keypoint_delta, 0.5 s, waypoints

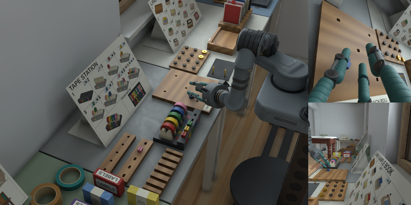R 166 1155 1376, -47 43 77, -22 -90 36, 36. Base. Camera 1232, -1 67 74, 100 1 0

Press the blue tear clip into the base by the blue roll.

R501512501497499498496499497 B500500500
